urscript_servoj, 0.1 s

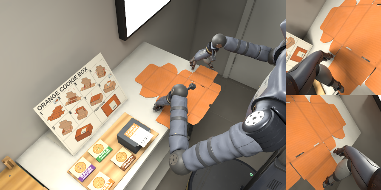R joints 5 42 -11 113 35 -82 7, 448 -328 893, -22 -16 -96, 94 22 -25, 96, tips 15 -12 123, 22 104 125, 4 106 125, -13 107 122, -28 104 102. L joints 37 23 -61 104 25 -88 40, 467 58 881, -20 18 -96, -91 32 25, 96, tips 15 12 123, 22 -106 124, 4 -107 126, -13 -107 122, -28 -104 102. Torso joints 792. Base. Camera 156 757 1962, 35 -53 -78, -85 -53 -2
servoj([0.0861, 0.7347, -0.1950, 1.9638, 0.6077, -1.4398, 0.1271]) # right
rq_move(0) # right
set_thumb([0.015, -0.012, 0.123]) # right
set_index([0.022, 0.104, 0.125]) # right
set_middle([0.004, 0.106, 0.125]) # right
set_ring([-0.013, 0.107, 0.122]) # right
set_little([-0.028, 0.104, 0.102]) # right
servoj([0.6488, 0.4039, -1.0677, 1.8148, 0.4309, -1.5297, 0.6922]) # left
rq_move(0) # left
set_thumb([0.015, 0.012, 0.123]) # left
set_index([0.022, -0.106, 0.124]) # left
set_middle([0.004, -0.107, 0.126]) # left
set_ring([-0.013, -0.107, 0.122]) # left
set_little([-0.028, -0.104, 0.102]) # left
set_torso([0.792])
set_base([0.000, 0.000, 0.0000])

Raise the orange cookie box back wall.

servoj([0.1538, 0.7563, -0.1395, 1.9772, 0.7174, -1.5152, 0.1301]) # right
set_index([0.022, 0.106, 0.124]) # right
servoj([0.6914, 0.4086, -1.0380, 1.8568, 0.4773, -1.5930, 0.6860]) # left
set_index([0.021, -0.106, 0.124]) # left
set_base([0.000, 0.000, 0.0001])
